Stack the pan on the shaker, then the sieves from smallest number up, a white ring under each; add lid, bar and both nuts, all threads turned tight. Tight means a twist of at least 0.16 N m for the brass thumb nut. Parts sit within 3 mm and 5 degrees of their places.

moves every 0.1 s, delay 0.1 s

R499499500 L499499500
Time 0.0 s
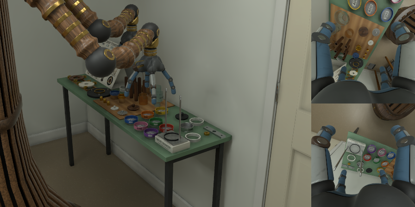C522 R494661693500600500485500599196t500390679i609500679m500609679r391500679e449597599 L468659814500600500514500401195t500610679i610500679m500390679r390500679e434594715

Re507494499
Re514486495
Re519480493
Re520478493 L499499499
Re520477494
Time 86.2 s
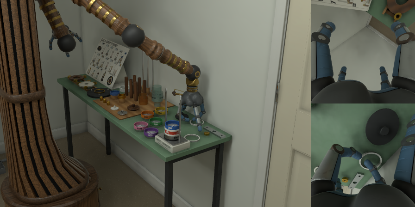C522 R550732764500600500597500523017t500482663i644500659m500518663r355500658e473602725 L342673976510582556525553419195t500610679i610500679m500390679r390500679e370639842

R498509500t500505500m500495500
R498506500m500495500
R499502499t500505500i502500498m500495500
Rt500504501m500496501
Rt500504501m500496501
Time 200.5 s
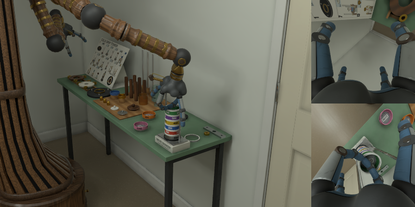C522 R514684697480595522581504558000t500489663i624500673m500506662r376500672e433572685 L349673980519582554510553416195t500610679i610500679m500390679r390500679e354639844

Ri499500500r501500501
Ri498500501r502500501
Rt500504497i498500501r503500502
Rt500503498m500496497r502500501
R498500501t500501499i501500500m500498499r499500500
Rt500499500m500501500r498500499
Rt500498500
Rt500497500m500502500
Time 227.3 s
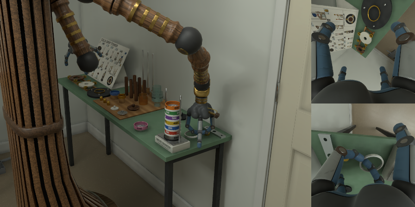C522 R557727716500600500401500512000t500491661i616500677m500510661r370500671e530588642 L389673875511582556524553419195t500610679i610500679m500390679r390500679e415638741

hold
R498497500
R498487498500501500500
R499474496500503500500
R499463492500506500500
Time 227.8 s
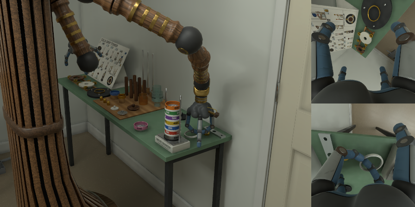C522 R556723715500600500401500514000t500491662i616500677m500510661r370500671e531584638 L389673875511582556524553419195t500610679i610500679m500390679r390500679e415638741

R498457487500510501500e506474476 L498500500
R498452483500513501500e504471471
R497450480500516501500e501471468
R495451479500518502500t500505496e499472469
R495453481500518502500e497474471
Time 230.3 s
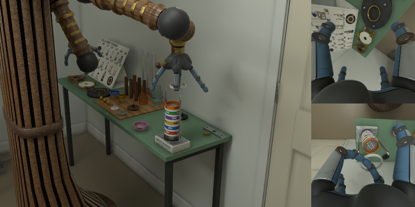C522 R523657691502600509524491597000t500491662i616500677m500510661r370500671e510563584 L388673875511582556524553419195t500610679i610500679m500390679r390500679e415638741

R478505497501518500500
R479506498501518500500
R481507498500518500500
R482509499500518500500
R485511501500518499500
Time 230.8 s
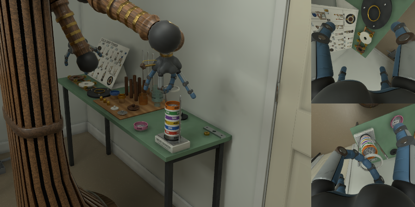C522 R512660689505599509556490582000t500491662i616500677m500510661r370500671e502575581 L388673875511582556524553419195t500610679i610500679m500390679r390500679e415638741

R487513502500518499500
R490515503500518499500m500494497
R494516505500518499500
R501519508501518500500
R506520511500516500500
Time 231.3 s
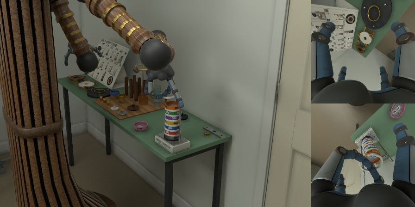C522 R508669691510599507581488558000t500492661i616500677m500510662r370500671e495591584 L388673875511582556524553419195t500610679i610500679m500390679r390500679e415638741

R511517513500511499500t500504498m499493495
R513511513500506499500
R508505508
Rm500492494
hold
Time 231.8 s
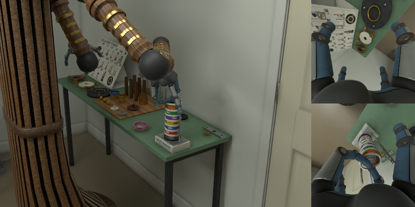C522 R513676697510599505589488545000t500492661i616500677m500510663r370500671e496597590 L389673876510582556524553419195t500610679i610500679m500390679r390500679e415638741

hold
R499499500
hold
hold
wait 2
R498502500501496498500
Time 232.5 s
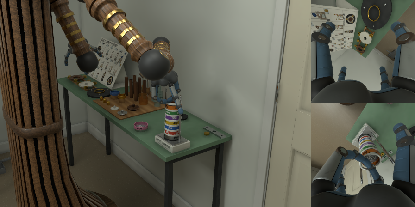C522 R513676696511599505588488545000t500492661i616500677m500510663r370500671e496597589 L388673875511582556524553419195t500610679i610500679m500390679r390500679e415638741

R498504500503493496500
R498505500503493496500
R499504500501495497500m500491493
R499503500
hold
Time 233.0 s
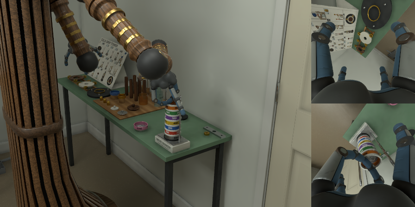C522 R514678696515598509583482553000t500492662i616500677m500510662r370500671e495595587 L388673875511582556524553419195t500610679i610500679m500390679r390500679e415638741

hold
hold
hold
hold
hold
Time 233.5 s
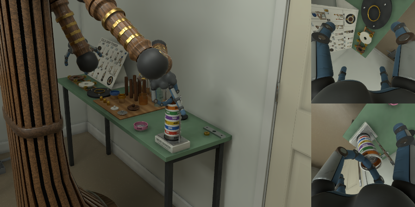C522 R514678696515598509583482553000t500492662i616500677m500510662r370500671e495595587 L388673875511582556524553419195t500610679i610500679m500390679r390500679e415638741

hold
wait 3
R499498501
R499495501
R498493500
R498492500
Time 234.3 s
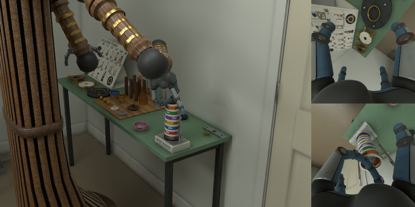C522 R514677696515598509583482553000t500492662i616500677m500510662r370500671e495595587 L389673875511582556524553419195t500610679i610500679m500390679r390500679e415638741

hold
hold
hold
hold
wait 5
R499502501499500502500
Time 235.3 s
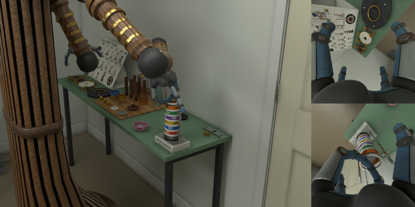C522 R514675696515598509583482553000t500492662i616500677m500510662r370500671e495595587 L388673875511582556524553419195t500610679i610500679m500390679r390500679e415638741

R499505501498500504500
R499505501498500503500
R499504501499500502500
R499502500
hold
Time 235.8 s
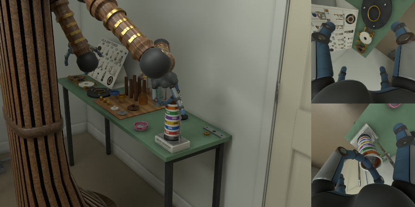C522 R514678697510599507584488553000t500492662i616500677m500510662r370500671e497595589 L389673875511582556524553419195t500610679i610500679m500390679r390500679e415638741

hold
hold
hold
R499501500t500502499m500495497
Rt500500501m500499500
Rt500499500m500501500
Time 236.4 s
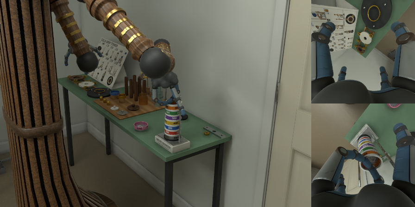C522 R514678697510599507584488553000t500492662i616500677m500510662r370500671e497595589 L388673875511582556524553419195t500610679i610500679m500390679r390500679e415638741

Rt500498500m500502500
Rt500497500m500503500
Rt500496500m500504500
R498496500t500493501i513500493m500507501r493500495
R498492500t500494501i517500491r489500491
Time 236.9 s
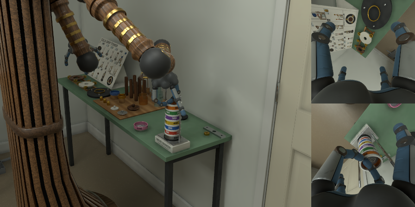C522 R514678696510599507584488553006t500488662i616500677m500513662r370500670e497595589 L389673875511582556524553419195t500610679i610500679m500390679r390500679e415638741

R499489500t500496501i523500486r489500491
R497488500t500498500r491500492
R488488496i511500491
R478489492499501500500i507500494
R472494495r493500494e496501497
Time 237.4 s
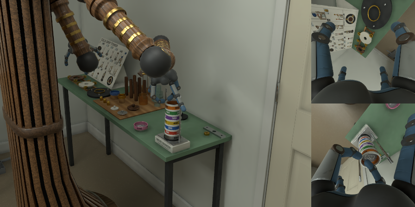C522 R510673695510599507584488553017t500482663i642500661m500518663r362500664e496594586 L389673875511582556524553419195t500610679i610500679m500390679r390500679e415638741

R468501501499502501500i503500497m500499500r492500493e497508502
R465509509t500501500r495500496
R463516518499503502500i501500499r495500496
R466522525498503502500r496500496
R470525530498503502500
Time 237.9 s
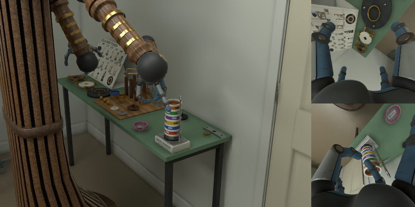C522 R492677700508600505586490549015t500483663i646500657m500517663r357500660e495605595 L388673875511582556524553419195t500610679i610500679m500390679r390500679e415638741

R474526534499503503500r497500497
R478527536499503503500r497500497
R481528537499503502500
R483528537499503502500
R485529537499503502500r497500497
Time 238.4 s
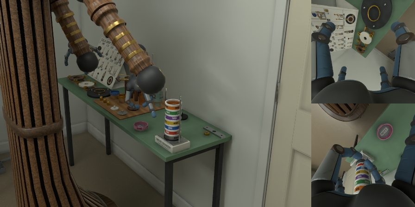C522 R481693719504600501589496544015t500483663i646500657m500517663r358500661e492623618 L388673875511582556524553419195t500610679i610500679m500390679r390500679e415638741

R486530537500502502500
R487531536500502502500
R489532533500502501500r497500497
R491532525501502500500
R494531517r497500497
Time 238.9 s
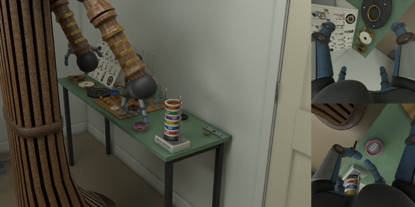C522 R474710739500600499592501540015t500483663i646500657m500517663r360500663e484635637 L388673876510582556524553418195t500610679i610500679m500390679r390500679e415638741

R497527510r497500497
R499521504r497500497
R500511500
hold
hold
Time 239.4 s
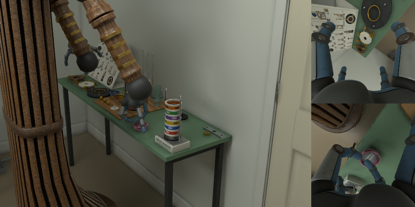C522 R473722742500600500592500540015t500483663i646500657m500517663r363500665e482637640 L388673876511582556524553418195t500610679i610500679m500390679r390500679e415638741

hold
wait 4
R500500499
hold
hold
R499499500
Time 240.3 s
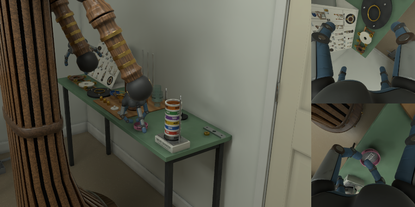C522 R473722742500600500592500540015t500483663i646500657m500517663r363500665e482636639 L388673876511582556524553418195t500610679i610500679m500390679r390500679e415638741

R499500500
R500506500
R500512500
R500513499
R500512499t500503500m500497500r491500492
R500510500t500505500m500495500
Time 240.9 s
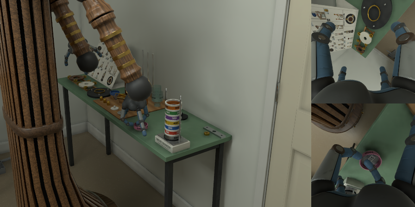C522 R473727742500600500592500540014t500484663i646500657m500517663r362500665e481637640 L388673876511582556524553418195t500610679i610500679m500390679r390500679e415638741

R499507499t500505500m500495500
R499503499t500505500m500495500
Rt500505500m500495500
R500500500t500505500m500495500
Rt500500499m500499499
